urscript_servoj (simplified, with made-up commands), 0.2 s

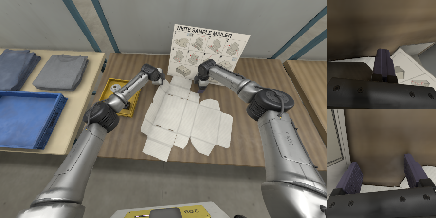R joints 74 31 -93 58 81 -75 -61, 653 -283 14, 0 -5 -100, -100 -1 0, 78. L joints 64 4 -69 49 63 -53 -60, 710 -29 41, 37 -41 -84, 90 -8 43, 0. Torso joints 338. Base. Head -4 66. Camera 220 -4 644, 41 -3 -91, -7 -100 0
right: servoj([1.2919, 0.5341, -1.6164, 1.0187, 1.4109, -1.3096, -1.0578])
right: rq_move(44)
left: servoj([1.1217, 0.0751, -1.2090, 0.8565, 1.1056, -0.9277, -1.0546])
left: rq_move(255)
set_torso([0.338])
set_base([0.000, 0.000, 0.0000])
set_head([-0.0709, 1.1519])

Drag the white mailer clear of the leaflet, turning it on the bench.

right: servoj([1.2908, 0.5346, -1.6154, 1.0190, 1.4137, -1.3100, -1.0556])
right: rq_move(40)
left: servoj([1.1182, 0.0758, -1.2129, 0.8623, 1.0939, -0.9186, -1.0421])
